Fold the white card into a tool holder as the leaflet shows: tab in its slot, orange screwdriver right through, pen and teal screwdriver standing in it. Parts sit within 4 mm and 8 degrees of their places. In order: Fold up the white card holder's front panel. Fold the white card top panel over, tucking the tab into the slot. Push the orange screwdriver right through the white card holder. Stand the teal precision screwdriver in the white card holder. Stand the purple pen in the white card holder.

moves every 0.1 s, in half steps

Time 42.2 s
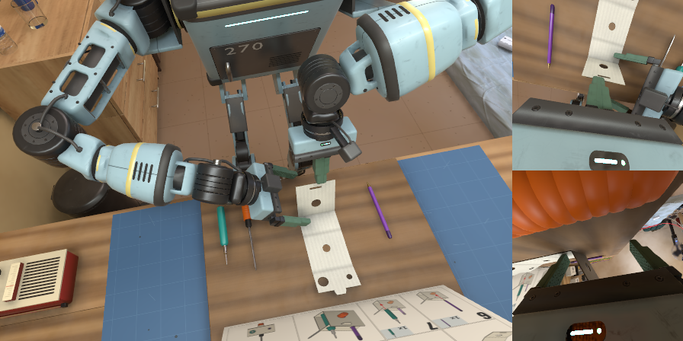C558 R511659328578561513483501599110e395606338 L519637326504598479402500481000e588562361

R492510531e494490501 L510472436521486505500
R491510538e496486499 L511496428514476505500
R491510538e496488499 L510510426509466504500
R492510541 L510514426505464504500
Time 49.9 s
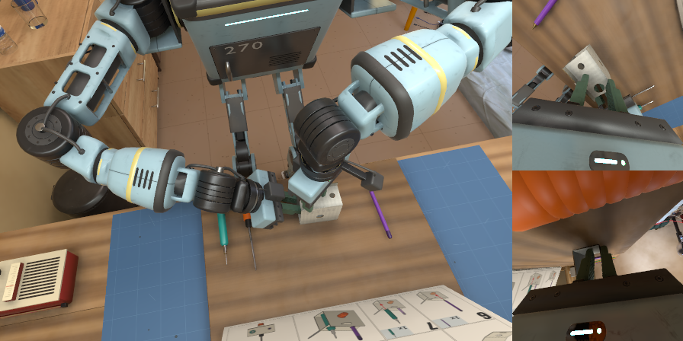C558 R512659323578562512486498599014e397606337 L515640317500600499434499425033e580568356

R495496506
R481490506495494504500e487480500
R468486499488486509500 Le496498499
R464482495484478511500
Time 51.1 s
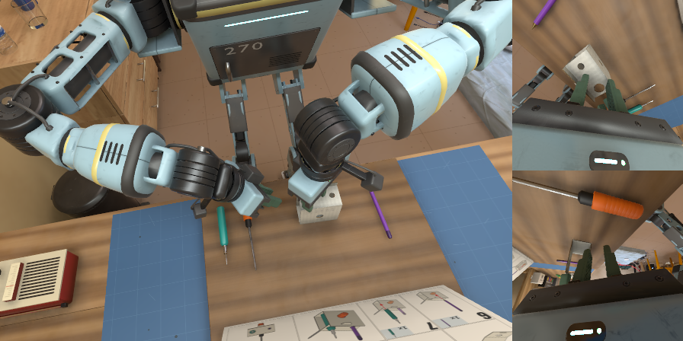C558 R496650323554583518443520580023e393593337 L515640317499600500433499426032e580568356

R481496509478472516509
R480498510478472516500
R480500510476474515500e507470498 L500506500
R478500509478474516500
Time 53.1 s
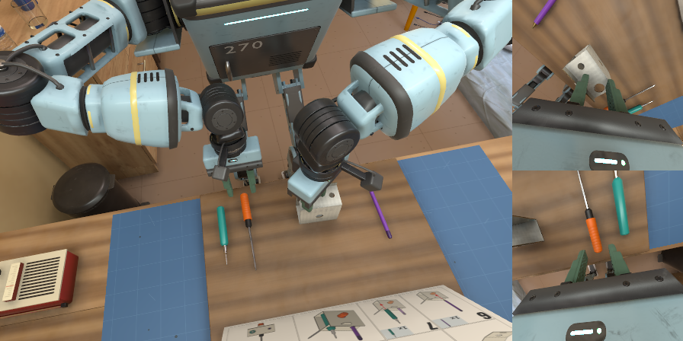C558 R478652329505597475401501484040e402575335 L515640317500600500434500425032e580567356

R500502500499498502500
hold
R501500498
hold
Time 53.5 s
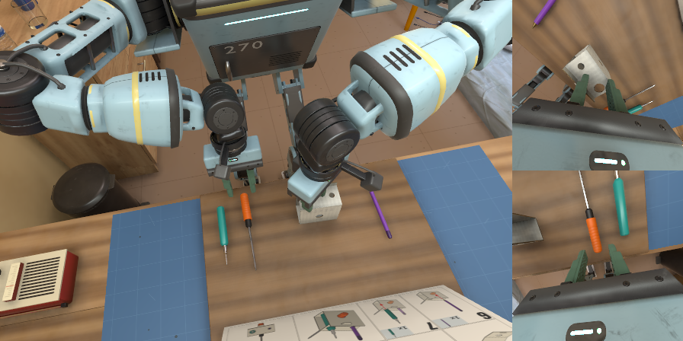C558 R478652329504597474401500483040e402575335 L515640317500600500434500425032e580567356

hold
hold
R500518497500500500492
R501536496500500500487
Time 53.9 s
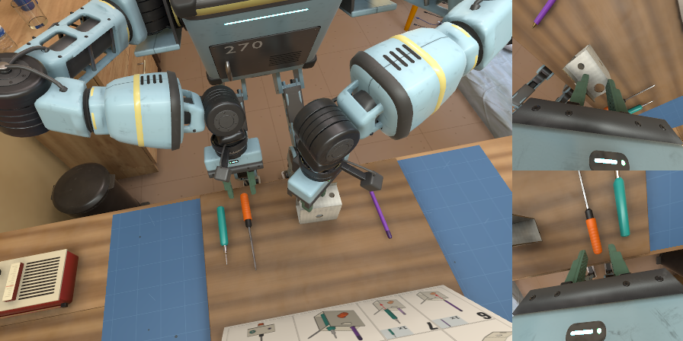C558 R478654329504596474401500483039e402576334 L515640317500600500434500425032e580567356

R501538498
R503526500
R503514500
R500506500
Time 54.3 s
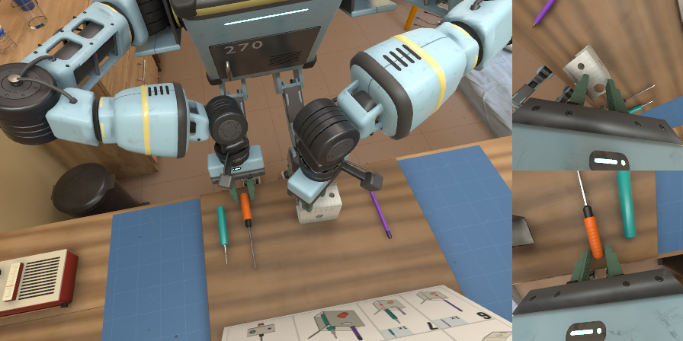C558 R479660329504597474401500483027e404580333 L515640317500600500434500425032e580567356

hold
hold
R500500500500500500473
hold
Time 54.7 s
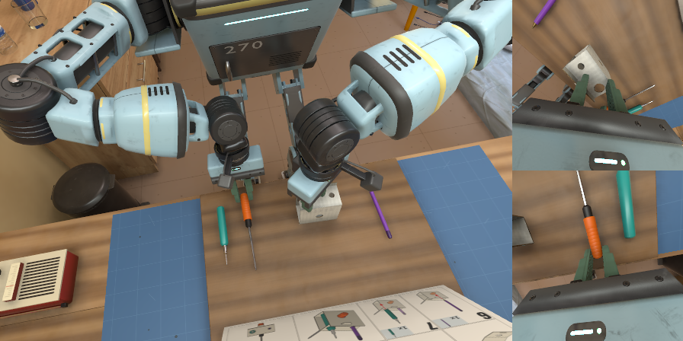C558 R479660329504597474401500483017e404580333 L515640317500600500434500425032e580567356

hold
hold
R500496500
R506482509500502500500
R512466524500504500500
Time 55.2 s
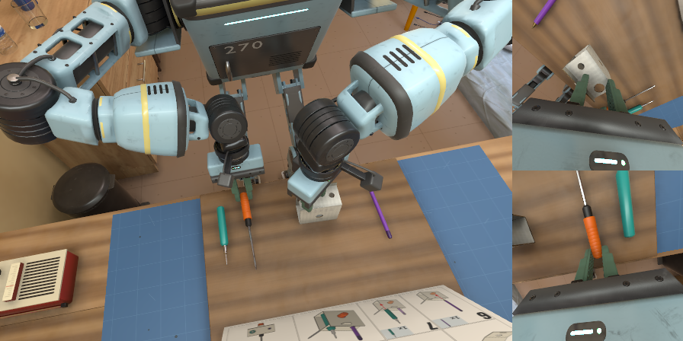C558 R479658330504597474401500484017e404579333 L515640317500600500434500425032e580567356

R525470553500508500500e540476493 Le498504499
R536482579500514500500e570482487
R544490592502516501500
R549492591502514501500
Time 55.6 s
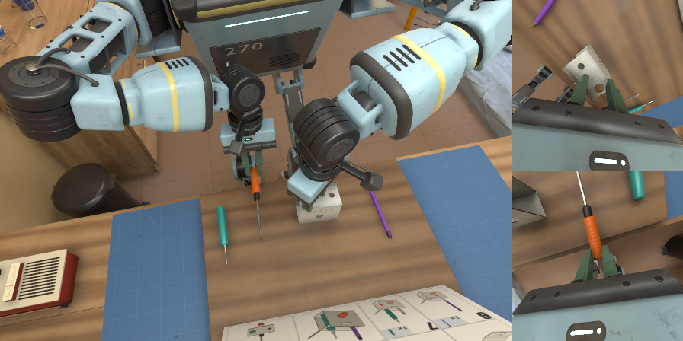C558 R486653345502597474400500493017e417576331 L515640317500600500434500425032e580567356

R555496590500510500500
R564498585
R574500575
R579502561501496498500
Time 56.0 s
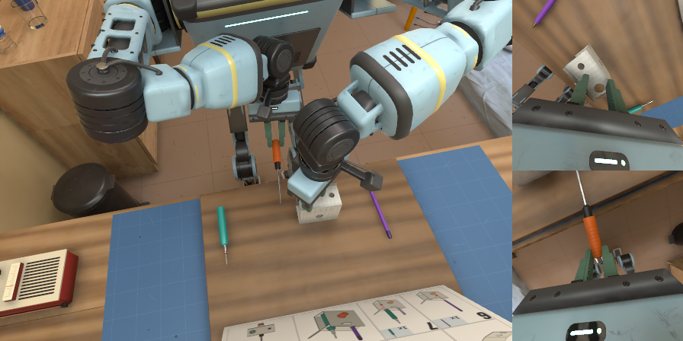C558 R501653363500596474400500497017e442578331 L515640317500600500434500425032e580567356

R571502538501488498500e579502518
R560500517500486500500
R533500502500490500500
R510500500
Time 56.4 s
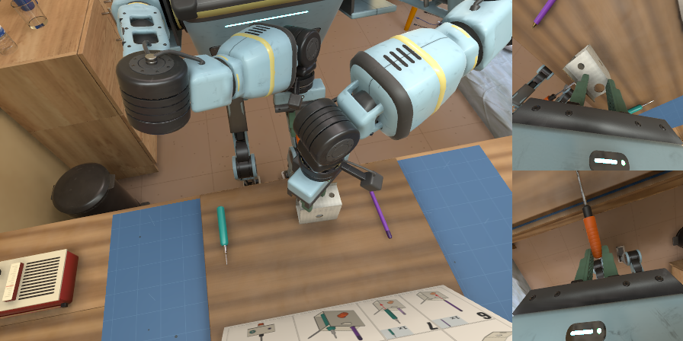C558 R513653369502597474401499490017e455578334 L515640317500600500434500425032e580567356

hold
hold
hold
L502494497503504500500
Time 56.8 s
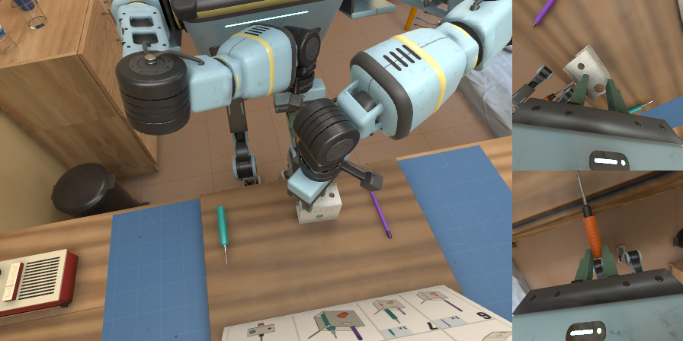C558 R513653369503597474401500489017e455578333 L515640317500600500433500426032e580567356

L503484492504508501500
L504486488508516503500
R501500496 L507494483511524506503
R503500482 L507500480513528510500
